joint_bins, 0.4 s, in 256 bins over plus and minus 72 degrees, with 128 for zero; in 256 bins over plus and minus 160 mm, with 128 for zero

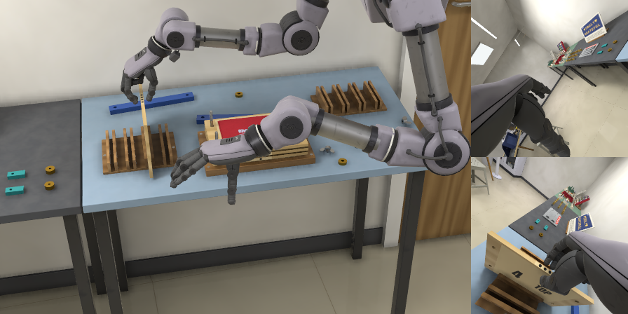R joints 17 -4 82 -1 -62 -5, 584 -230 181, 0 0 -100, 100 9 0, 21, tips 15 29 124, 22 65 125, 5 64 125, -11 40 66, -27 38 59. L joints -20 18 130 0 -50 0, 432 342 310, 41 23 -89, -91 21 -36, 96, tips 15 12 123, 26 -105 124, 5 -106 125, -16 -106 122, -40 -102 103. Torso joints 658. Base. Camera 428 1551 1264, -4 -81 -59, -100 7 -3

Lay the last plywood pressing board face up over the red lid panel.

128 128 123 128 133 128 25 128 134 128 128 124 128 128 122 128 128 128 128 128 128 128 128 128 128 128 128 128 255 128 128 128 128 128 128 128 128 128 128 128 128 128 128 128 128 128 128 128
